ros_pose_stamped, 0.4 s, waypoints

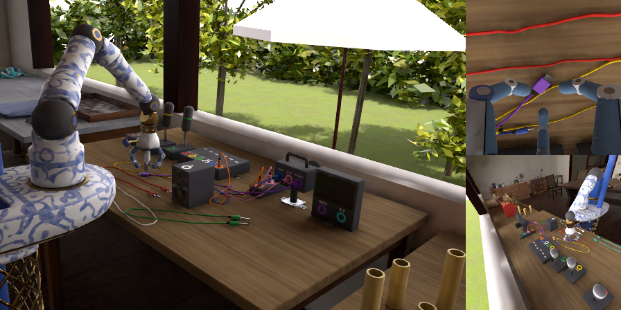R 482 213 785, -4 4 -100, 55 83 1, 48, tips 0 -30 133, 31 16 133, -27 15 133. Base. Camera -421 -1157 1376, 67 68 -31, 72 -69 5
pose: {position: {x: 0.4821, y: 0.2126, z: 0.7848}, orientation: {x: -0.288, y: -0.957, z: -0.011, w: 0.026}}
gripper: {position: 0.0482}
thumb: {thumb_x: 0.0000, thumb_y: -0.0305, thumb_z: 0.1326}
index: {index_x: 0.0311, index_y: 0.0163, index_z: 0.1333}
middle: {middle_x: -0.0267, middle_y: 0.0153, middle_z: 0.1325}
base: {forward: 0.0000, left: 0.0000, turn_left: 0.000}

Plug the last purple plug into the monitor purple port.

pose: {position: {x: 0.4860, y: 0.2081, z: 0.7983}, orientation: {x: -0.163, y: -0.967, z: -0.092, w: 0.172}}
gripper: {position: 0.0361}
thumb: {thumb_x: 0.0000, thumb_y: -0.0233, thumb_z: 0.1327}
index: {index_x: 0.0232, index_y: 0.0138, index_z: 0.1327}
middle: {middle_x: -0.0226, middle_y: 0.0133, middle_z: 0.1325}
base: {forward: 0.0000, left: 0.0001, turn_left: 0.000}
